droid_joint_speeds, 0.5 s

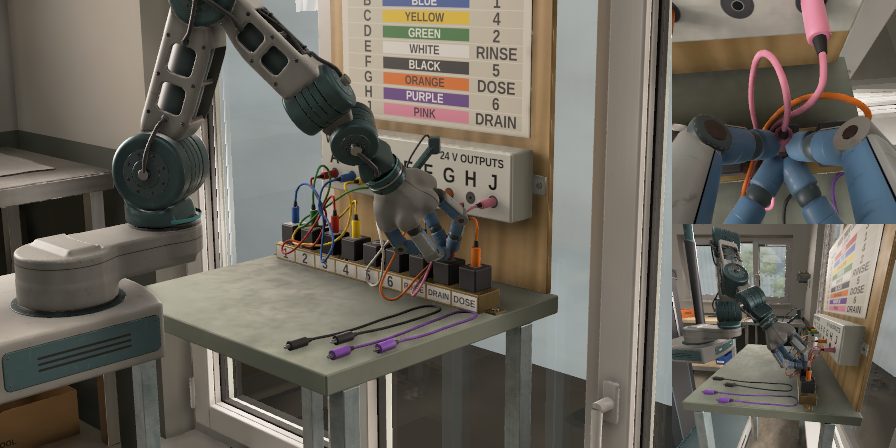R joints -1 57 11 133 -31 6 95, 582 -216 88, 65 -5 -76, -59 -67 -46, 7, tips 0 -17 154, 15 0 154, 0 9 153, -9 0 153. Torso joints 577. Base. Camera -643 -1367 523, 64 73 -23, 75 -66 -2

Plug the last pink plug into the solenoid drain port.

[0.00, 0.01, -0.01, 0.02, -0.03, -0.02, -0.01, 1.00, 0.000, -0.010, 0.006, 0.017, 0.000, 0.010, 0.000, 0.016, 0.009, -0.016, 0.000, 0.010, 0.000, 0.000, 0.000, 0.000]
